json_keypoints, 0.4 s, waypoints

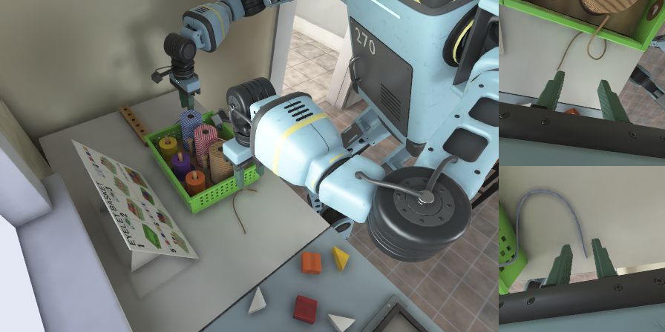R 558 -273 728, 0 0 -100, 45 -89 0, 30. L 451 150 823, -4 3 -100, -90 -43 2, 50. Base. Camera 587 546 1327, -21 -63 -75, -97 25 6
{"right": {"points": [557.8, -273.4, 847.6, 547.0, -250.7, 727.6, 569.7, -295.2, 727.6]}, "left": {"points": [455.8, 146.3, 942.6, 419.2, 135.4, 823.6, 482.5, 165.2, 821.9]}, "base": [0.0, 0.0, 0.000]}

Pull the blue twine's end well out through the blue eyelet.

{"right": {"points": [557.5, -273.3, 816.4, 550.0, -254.3, 696.5, 567.4, -290.3, 696.4]}, "left": {"points": [473.2, 187.6, 914.4, 439.9, 182.5, 794.0, 508.3, 197.5, 794.9]}}
